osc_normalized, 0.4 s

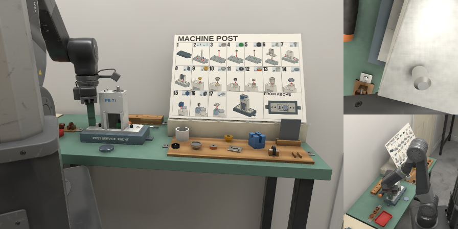R 315 -166 54, 0 0 -100, -99 14 0, 10. Camera -490 -96 303, 88 -39 -28, -40 -91 -1

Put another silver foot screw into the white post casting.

[-0.003, 0.001, -0.022, -0.006, -0.001, 0.015, 1.00]
